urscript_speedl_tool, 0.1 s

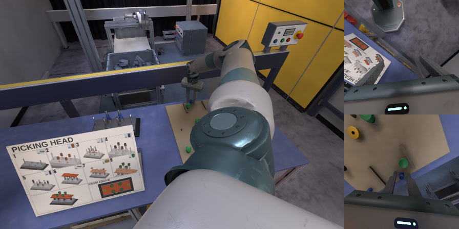R 129 693 825, 3 100 6, -89 0 46, 34. L -466 355 -16, 0 100 0, -46 0 -89, 128. Base. Head -62 45. Camera 722, 0 70 71, 100 0 0

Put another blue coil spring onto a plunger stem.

speedl(in_tool([0.000, 0.000, 0.000, 0.00, 0.00, 0.00]), a=5) # right
rq_move(255) # right
speedl(in_tool([0.000, 0.000, 0.000, 0.00, 0.00, 0.00]), a=5) # left
rq_move(0) # left
set_base([0.000, 0.000, 0.00])
set_head([0.00, 0.00])
